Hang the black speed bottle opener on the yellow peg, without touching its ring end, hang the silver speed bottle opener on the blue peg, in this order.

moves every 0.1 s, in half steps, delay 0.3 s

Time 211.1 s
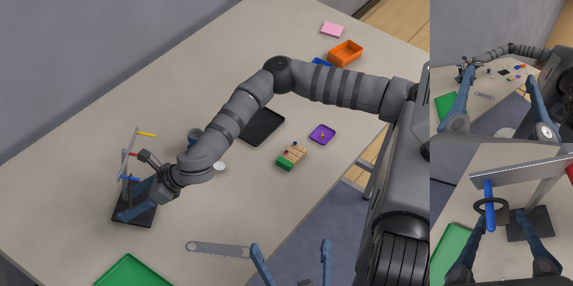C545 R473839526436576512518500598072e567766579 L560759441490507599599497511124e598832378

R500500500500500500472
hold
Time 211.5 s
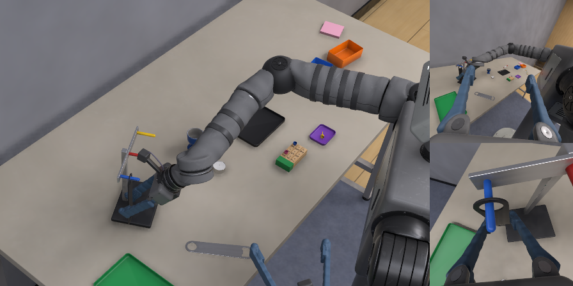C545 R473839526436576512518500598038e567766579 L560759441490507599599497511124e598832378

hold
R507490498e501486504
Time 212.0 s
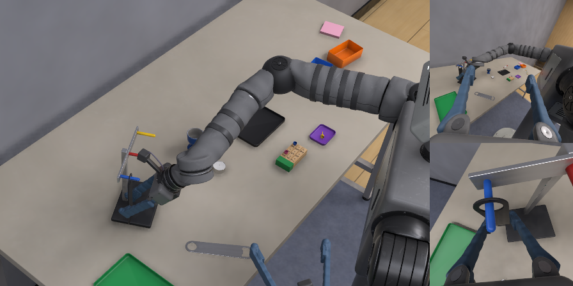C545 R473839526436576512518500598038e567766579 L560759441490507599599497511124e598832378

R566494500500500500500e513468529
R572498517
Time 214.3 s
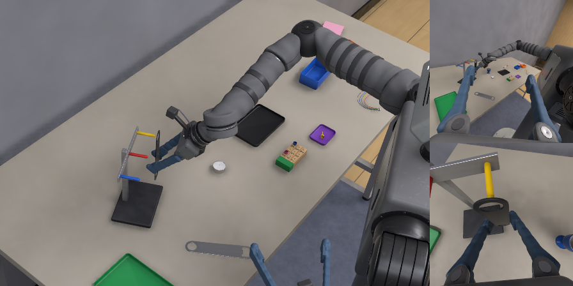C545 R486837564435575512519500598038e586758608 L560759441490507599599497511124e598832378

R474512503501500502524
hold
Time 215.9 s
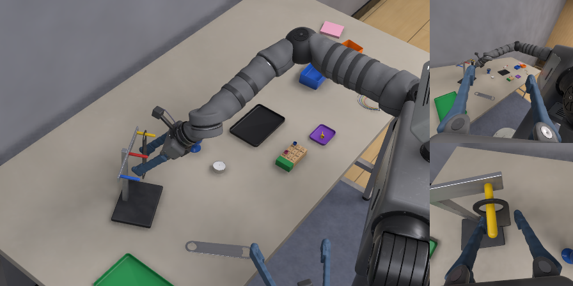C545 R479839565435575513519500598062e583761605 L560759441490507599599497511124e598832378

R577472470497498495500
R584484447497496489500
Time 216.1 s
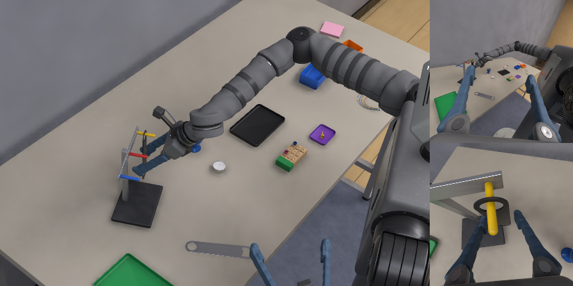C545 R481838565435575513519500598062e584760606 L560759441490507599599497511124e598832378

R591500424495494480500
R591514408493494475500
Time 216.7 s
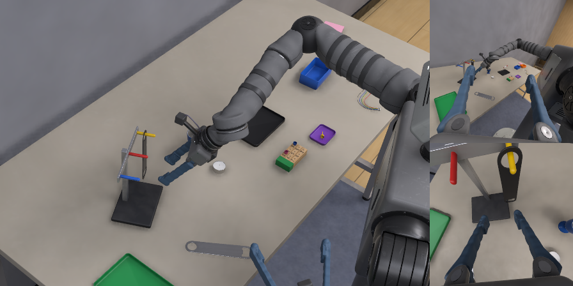C545 R501836550444582507516502599062e585754608 L560759441490507599599497511124e598832378

R593524394493492475500
R595524396491492474500
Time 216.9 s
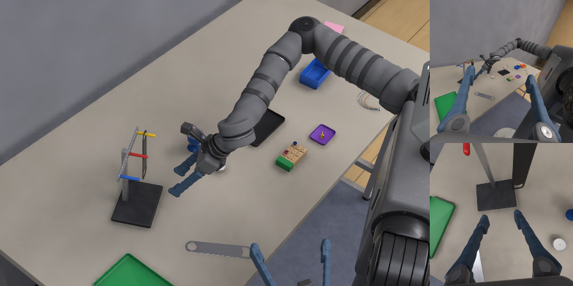C545 R509838542449586505514503599059e583753605 L560759441490507599599497511124e598832378

R594524398490492476500
R592522404490492478500e473516465
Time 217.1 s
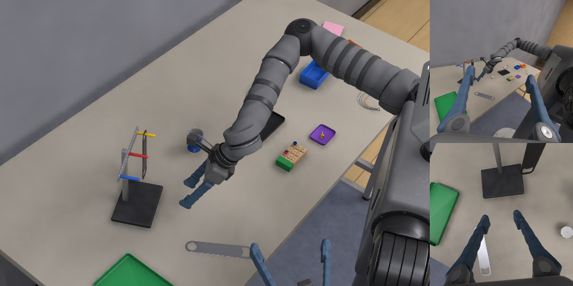C545 R516840533455589502512504599059e580753602 L560759441490507599599497511124e598832378

R586520412489492480500e476516466
R571516427490492483500
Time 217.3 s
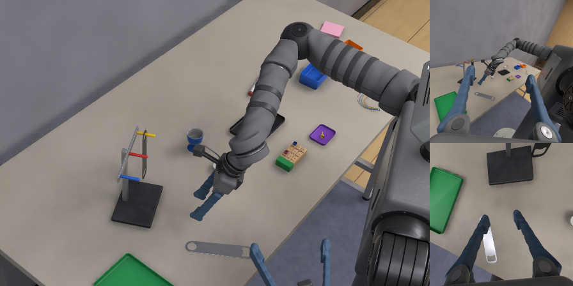C545 R523842525461592499510505599059e578755599 L560759441490507599599497511124e598832378

R553512445493494488500
R533508466
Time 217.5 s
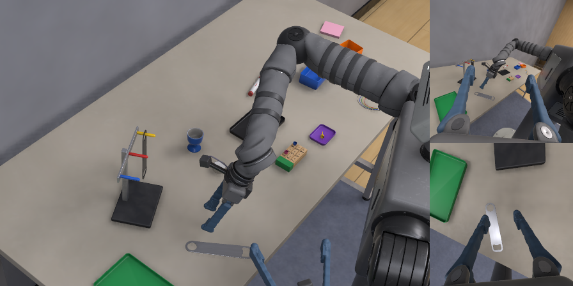C545 R531844518466594496508508599059e576756596 L560759441490507599599497511124e598832378

R518504482497498495500
hold
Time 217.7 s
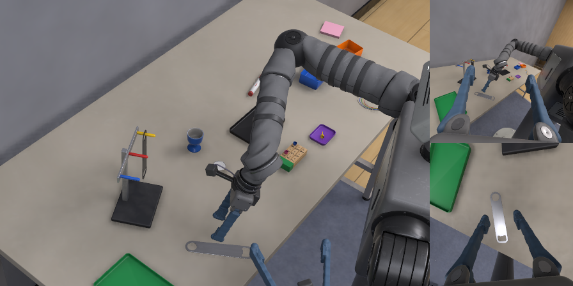C545 R535845513470595493507509599059e575757594 L560759441490507599599497511124e598832378

hold
hold
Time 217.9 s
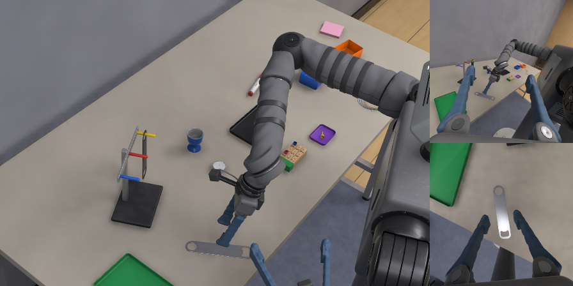C545 R537845511471596492506510599059e574758593 L560759441490507599599497511124e598832378

hold
R498510499502500492500
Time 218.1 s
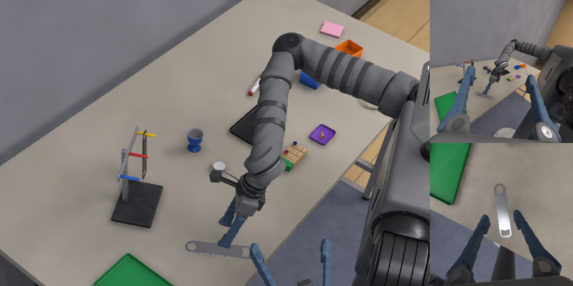C545 R538845510472596492506510599059e574758593 L560759441490507599599497511124e598832378

R496520499504500485500
R494532498507500475500
R494540498509500469500
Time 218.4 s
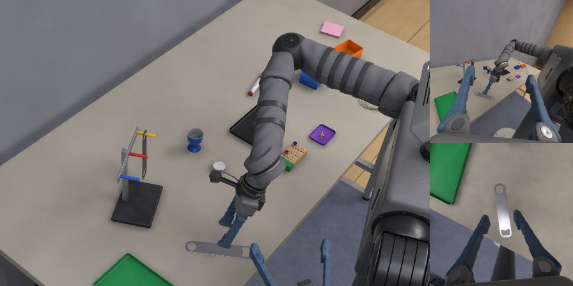C545 R538845511472596492506510599059e574758593 L560759441490507599599497511124e598832378

R494544498509500467500
R495546496509500467500
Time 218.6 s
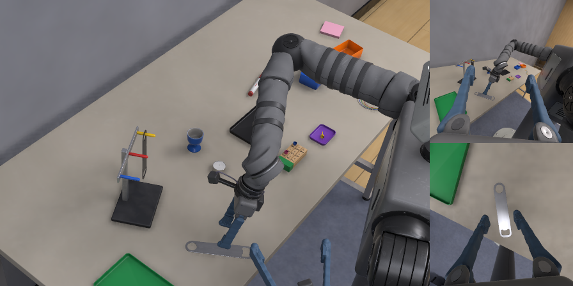C545 R537847510477597493506509599059e573759591 L560759441490507599599497511124e598832378

R497546497508500473500
R499544498505500483500
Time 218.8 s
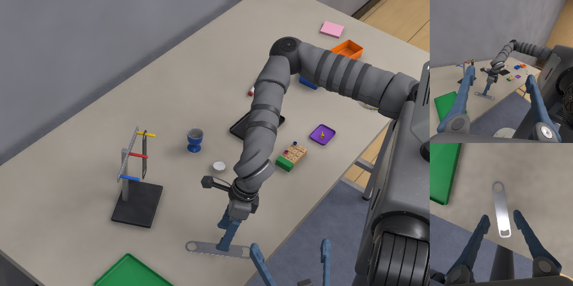C545 R537851510485599496507505600059e571760587 L560759441490507599599497511124e598832378

R500540500503500490500
R500534500
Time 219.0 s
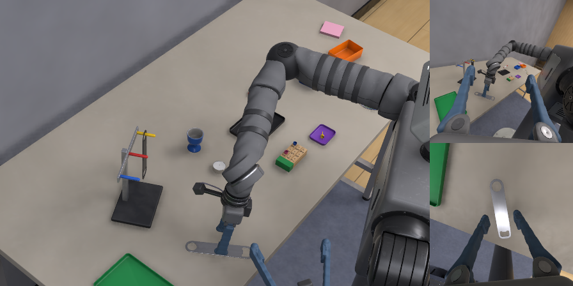C545 R536854510494600498507502600059e569762584 L560759441490507599599497511124e598832378

R500524500
hold
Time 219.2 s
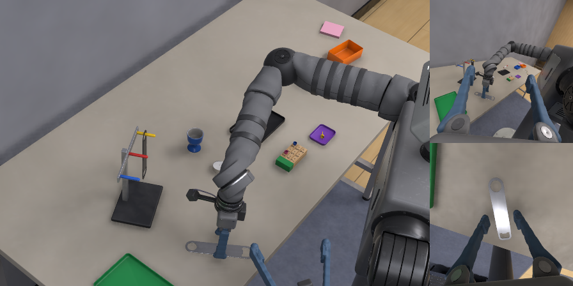C545 R536858510499600500507500600059e568764582 L560759441490507599599497511124e598832378

R500510500500500500490
R500510500500500500490
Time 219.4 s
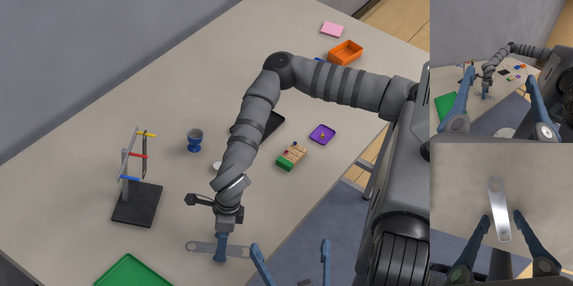C545 R536860510500600500507500600059e568765581 L560759441490507599599497511124e598832378

R500510500500500500490
hold
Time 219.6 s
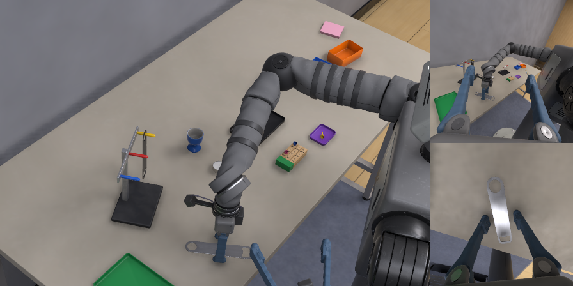C545 R536860510500600500507500600059e568765581 L560759441490507599599497511124e598832378

hold
R499508502500500500481
hold
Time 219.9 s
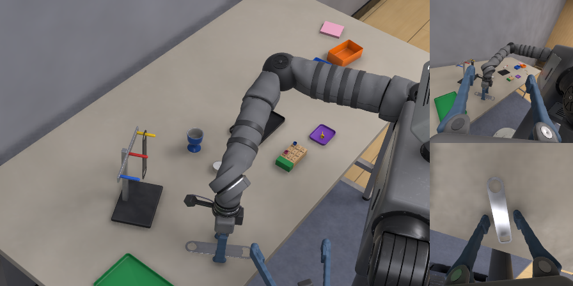C545 R536860510500600500507500600054e568765581 L560759441490507599599497511124e598832378

hold
hold
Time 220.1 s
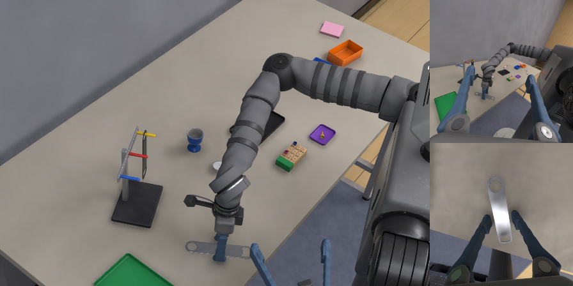C545 R536860510500600500507500600049e568765581 L560759441490507599599497511124e598832378

hold
hold
hold
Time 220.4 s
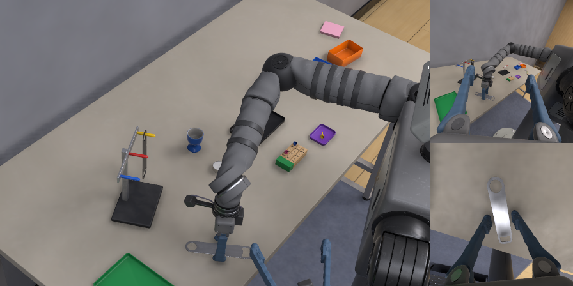C545 R536860510500600500507500600048e568765581 L560759441490507599599497511124e598832378

hold
hold
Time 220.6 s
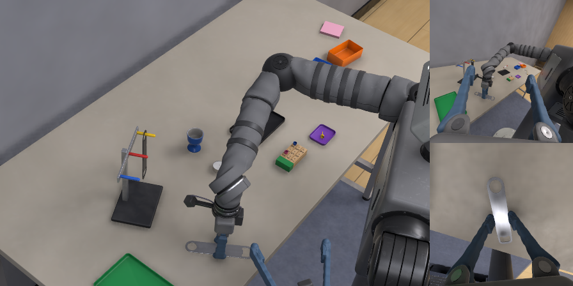C545 R536861510500600500507500600033e568765581 L560759441490507599599497511124e598832378

R499482502
R496458505498500501500
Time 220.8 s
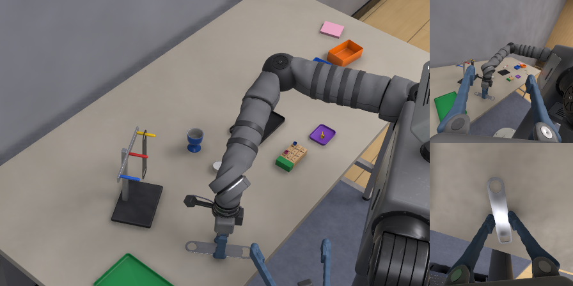C545 R536861510500600500507500600032e568765581 L560759441490507599599497511124e598832378

R484440520489494509500
R472438538480488519500
R462450553472482525500
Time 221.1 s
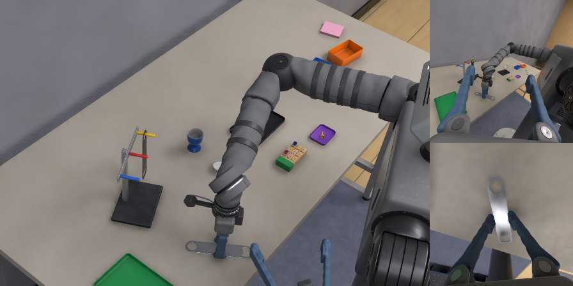C545 R536859510500600500507500600032e568764582 L560759441490507599599497511124e598832378

R456458558467480528500
R456466560464480529500
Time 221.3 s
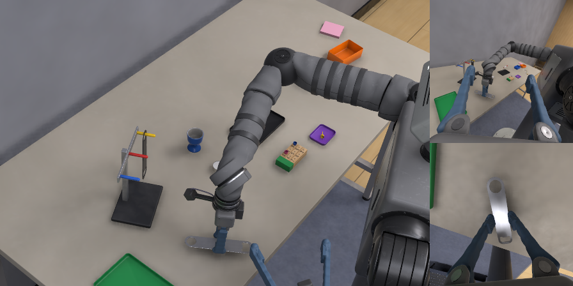C545 R534854512496600496505505600032e570761587 L560759441490507599599497511124e598832378

R456470558462480531500
R459474557460482530500
